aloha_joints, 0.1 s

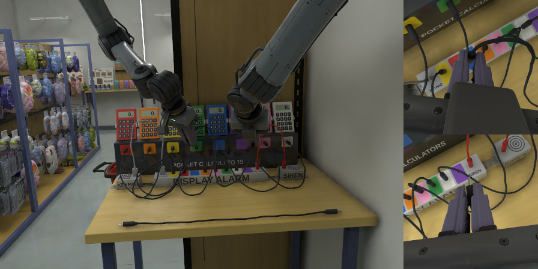R joints 54 43 -125 104 23 -36 -111, 401 -114 954, 59 40 -71, 56 -83 0, 10. L joints 38 23 -111 103 18 -92 101, 311 64 948, 54 22 -81, 25 -96 -10, 10. Torso joints 668. Base. Camera -306 -734 1185, 62 75 -22, 76 -65 -4
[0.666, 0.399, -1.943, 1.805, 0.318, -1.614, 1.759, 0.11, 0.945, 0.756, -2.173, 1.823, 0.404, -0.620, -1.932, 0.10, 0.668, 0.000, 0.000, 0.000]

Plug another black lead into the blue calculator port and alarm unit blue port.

[0.731, 0.300, -2.113, 1.633, 0.390, -1.571, 1.938, 0.01, 0.990, 0.758, -2.164, 1.835, 0.304, -0.537, -1.953, 0.00, 0.668, 0.000, 0.000, 0.000]
